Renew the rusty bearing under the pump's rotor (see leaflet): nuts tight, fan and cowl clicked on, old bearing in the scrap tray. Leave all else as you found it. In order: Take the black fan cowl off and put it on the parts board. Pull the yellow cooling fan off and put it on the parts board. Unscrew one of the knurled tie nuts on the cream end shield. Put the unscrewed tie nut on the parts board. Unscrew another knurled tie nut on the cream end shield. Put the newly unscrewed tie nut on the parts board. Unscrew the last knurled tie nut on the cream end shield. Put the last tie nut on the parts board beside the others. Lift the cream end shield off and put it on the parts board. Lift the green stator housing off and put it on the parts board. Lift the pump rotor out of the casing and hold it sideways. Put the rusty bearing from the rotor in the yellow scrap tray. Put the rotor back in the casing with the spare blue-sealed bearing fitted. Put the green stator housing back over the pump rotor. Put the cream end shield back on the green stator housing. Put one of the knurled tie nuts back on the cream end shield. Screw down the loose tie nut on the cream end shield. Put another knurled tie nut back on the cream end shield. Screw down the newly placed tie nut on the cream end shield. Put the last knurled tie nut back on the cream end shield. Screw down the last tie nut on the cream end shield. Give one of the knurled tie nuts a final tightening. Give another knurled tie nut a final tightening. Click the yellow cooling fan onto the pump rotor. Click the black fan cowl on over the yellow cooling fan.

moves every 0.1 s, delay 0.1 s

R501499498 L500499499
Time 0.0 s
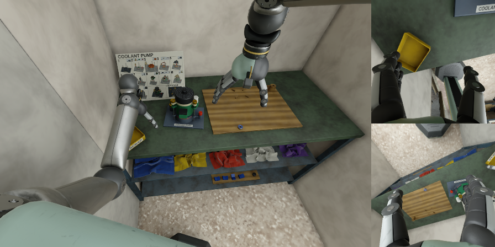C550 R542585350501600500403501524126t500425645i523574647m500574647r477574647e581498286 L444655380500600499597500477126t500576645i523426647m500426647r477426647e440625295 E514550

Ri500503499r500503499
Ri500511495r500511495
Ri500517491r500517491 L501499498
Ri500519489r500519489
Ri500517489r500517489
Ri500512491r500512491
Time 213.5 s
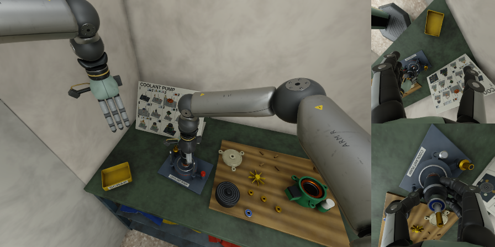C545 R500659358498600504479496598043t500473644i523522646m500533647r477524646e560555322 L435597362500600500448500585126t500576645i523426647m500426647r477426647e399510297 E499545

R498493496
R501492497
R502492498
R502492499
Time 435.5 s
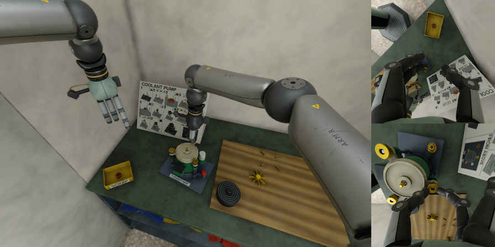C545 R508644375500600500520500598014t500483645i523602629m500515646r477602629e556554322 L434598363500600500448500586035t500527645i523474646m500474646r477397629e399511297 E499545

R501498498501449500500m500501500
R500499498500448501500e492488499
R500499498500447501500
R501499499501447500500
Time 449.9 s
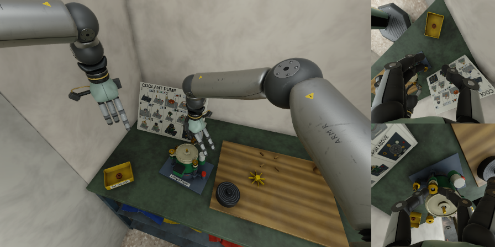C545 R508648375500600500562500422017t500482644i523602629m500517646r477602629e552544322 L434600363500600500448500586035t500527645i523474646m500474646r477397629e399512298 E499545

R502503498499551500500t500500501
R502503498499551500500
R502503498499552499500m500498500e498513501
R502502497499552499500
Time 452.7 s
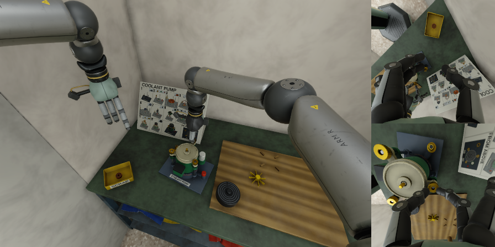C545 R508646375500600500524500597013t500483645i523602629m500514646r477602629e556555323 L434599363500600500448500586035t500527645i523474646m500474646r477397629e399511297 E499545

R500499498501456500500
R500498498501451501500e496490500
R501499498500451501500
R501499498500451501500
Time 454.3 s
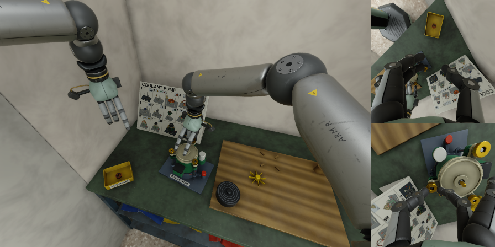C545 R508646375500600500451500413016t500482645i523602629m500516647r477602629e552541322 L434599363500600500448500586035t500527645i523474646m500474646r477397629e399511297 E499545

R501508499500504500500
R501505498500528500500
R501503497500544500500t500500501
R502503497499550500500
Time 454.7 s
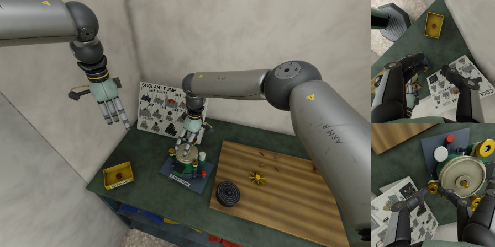C545 R508648376500600501437501423016t500482644i523602629m500516647r477602629e553545322 L434599363500600500448500586035t500527645i523474646m500474646r477397629e399511298 E499545

R502503497499551500500t500500501e499514500
R502502497499551500500
R501502497499551500500e497512500
R501502497499551500500
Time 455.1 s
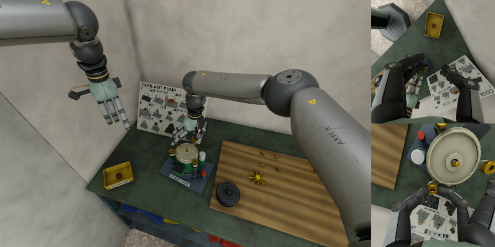C545 R508648376500600501401500486018t500481645i523602629m500517647r477602629e554550323 L434599363500600500448500586035t500527645i523474646m500474646r477397629e399511297 E499545

R501501497499551500500
R501502497499550500500t500502500e497508499
R501501498500551500500m500498499e496500501
R500500498500551500500t500503500e496500501
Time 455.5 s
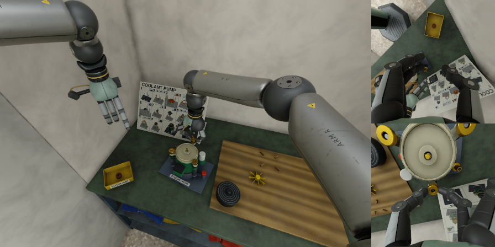C545 R508648375500600500418500557019t500481645i523602629m500518647r477602629e555553323 L434599363500600500448500586035t500527645i523474646m500474646r477397629e399511297 E499545

R501501498500550500500m500497499e496503501
R501501498499550500500e495503501
R501501498499551500500t500503499m500496499
R501500498500550500500t500503499e499509501
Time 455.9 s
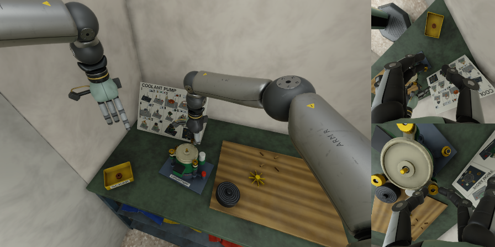C545 R508648376500600500479500598019t500481646i523602629m500518647r477602629e555553323 L434599363500600500448500586035t500527645i523474646m500474646r477397629e399511298 E499545

R501498498500541500500m500495499
R501494498500522500500t500504499
R501492498m500494499
Rt500503499
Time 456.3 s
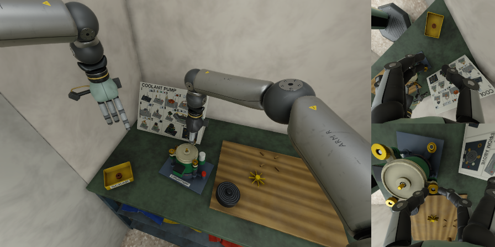C545 R508647375500600500525500597015t500483645i523602629m500516646r477602629e556555322 L434600363500600500448500586035t500527645i523474646m500474646r477397629e399511297 E499545

Rt500499500m500500501
Rm500503501
Rt500498500
R501499499500490500500t500497500m500503500
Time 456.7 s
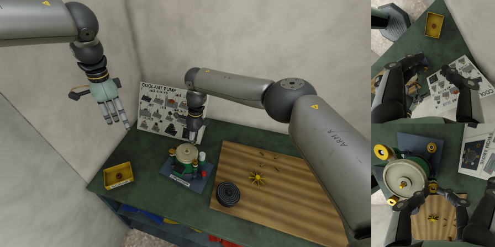C545 R508646375500600500525500597013t500484645i523602629m500515647r477602629e556554323 L434600363500600500448500586035t500527645i523474646m500474646r477397629e399511297 E499545

R501499499500470500500t500494500m500506500
R501499499501454500500t500492500m500507500
R500499498501448500500t500494500e494488501
R500499498500448500500
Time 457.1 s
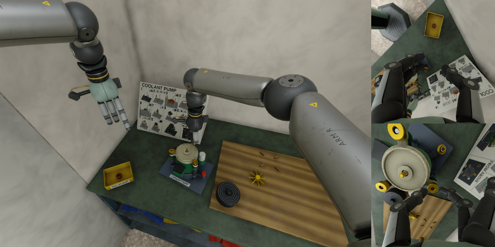C545 R508646375500600500476500597025t500478645i523602629m500521647r477602629e555552322 L434600362500600500448500586035t500527645i523474646m500474646r477397629e399511297 E499545

R500499498500448501500
R500499498500448501500e492489499
R501500498500448501500
R500500498501448501500
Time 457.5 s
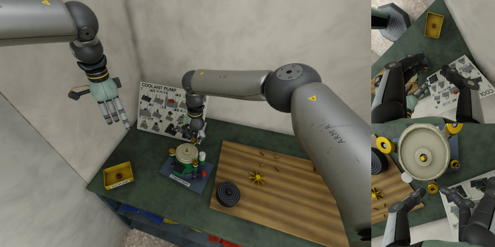C545 R508646375500600500414500551029t500476645i523602629m500523647r477602629e554547322 L434599363500600500448500586035t500527645i523474646m500474646r477397629e399512297 E499545

R501500498501449500500
R501500498500458500500
R501503498500478500500
R502506498
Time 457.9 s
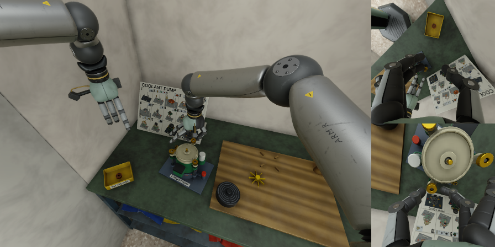C545 R508647375500600500401500487029t500476645i523602629m500523647r477602629e551542322 L434600363500600500448500586035t500527645i523474646m500474646r477397629e399511297 E499545

R501507498
R501505499
hold
hold
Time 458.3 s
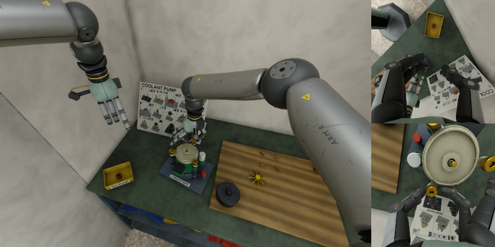C545 R508650375500600500401500486029t500476645i523602629m500523647r477602629e551544322 L434600363500600500448500586035t500527645i523474646m500474646r477397629e399511297 E499545

hold
Rt500503500m500496500
Rt500505500m500494500
hold
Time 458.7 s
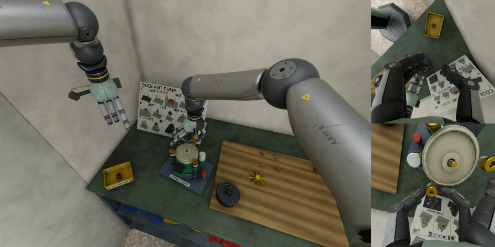C545 R508650375500600500401500486027t500476645i523602629m500521647r477602629e551544322 L434600363500600500448500586035t500527645i523474646m500474646r477397629e399511297 E499545

Rt500502500m500497499
R501500498t500510496i500497503m500486494r500497503
Rt500520491i500494505m500472485r500495504
Rt500528486i500494505m500462476r500494505
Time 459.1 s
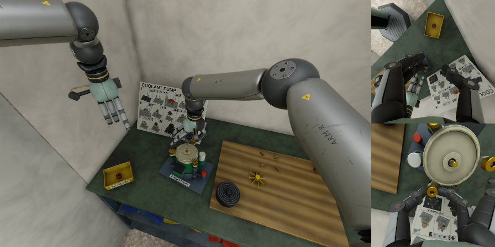C545 R508650375500600500401500486019t500479645i523602630m500515646r477601630e551544322 L434600363500600500448500586035t500527645i523474646m500474646r477397629e399511297 E499545

Ri500494505m500464478r500494505
Rt500527487i500494505m500463478r500494505
Ri500493505r500493505
Ri500493505r500493505
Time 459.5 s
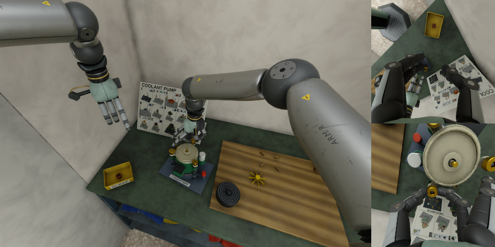C545 R508650375500600500401500486016t500480644i523594636m500514645r477594636e551544322 L434600362500600500448500586035t500527645i523474646m500474646r477397629e399511297 E499545

Ri500494504r500493504
R500498499500507500500t500527487i500494504r500493504
R500498499500523500500
R501498499500535500500r500494503
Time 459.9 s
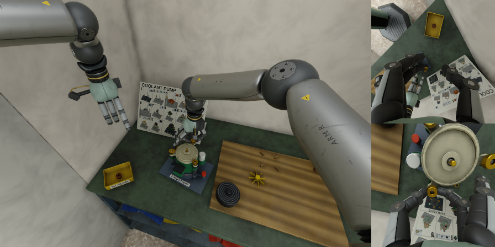C545 R508650375500600500400500494016t500480644i523587641m500514645r477586641e551544322 L434600362500600500448500586035t500527645i523474646m500474646r477397629e399511297 E499545

R501498499500539500500
R501498499500539500500r500495502
R502498498500539500500
R502498498500539499500r500497501
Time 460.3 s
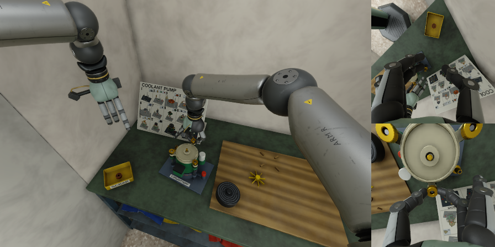C545 R508650375500600500413500549016t500480644i523585642m500514645r477580644e553549322 L434600362500600500448500586035t500527645i523474646m500474646r477397629e399511297 E499545

R502498498500539499500
R502498498500540500500
R502498498500539500500
R502498498499531500500e494503500
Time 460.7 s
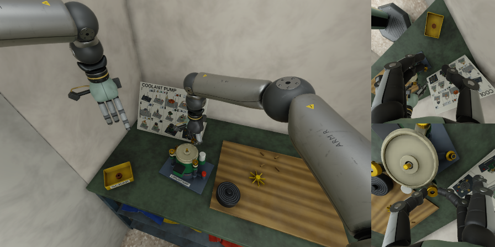C545 R508650375500600500455500589016t500481644i523585643m500515645r477578645e555554322 L434600362500600500448500586035t500527645i523474646m500474646r477397629e399511297 E499545

R502498498499517500500
hold
R501499498500499500500
hold
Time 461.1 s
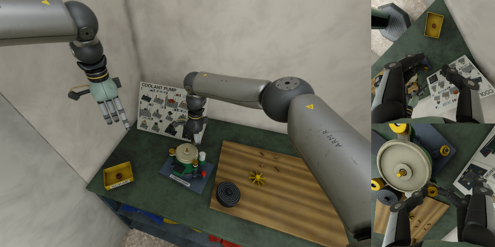C545 R508650375500600500475500597016t500481644i523585643m500515645r477578645e555554322 L434599362500600500448500586035t500527645i523474646m500474646r477397629e399511297 E499545

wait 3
Rt500519492m500472486
Rt500506498m500491497
Rt500499500m500500501
Rm500501500
R501499498t500499500
Rt500499500m500500499
Rt500498500m500500499
hold
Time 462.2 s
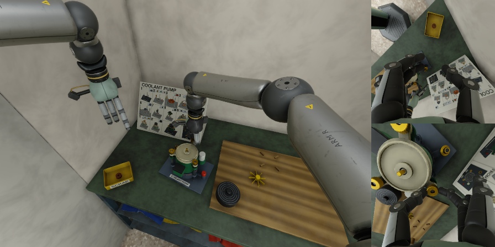C545 R508650376500600500474500597021t500479644i523585643m500518646r477578645e554554322 L434599362500600500448500586035t500527645i523474646m500474646r477397629e399511297 E499545

Rt500497500
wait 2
R500498497
R500497497
R500491498t500497501
R500487498
R501491498501500500500t500499500i500502499m500501500r500503499e498492500
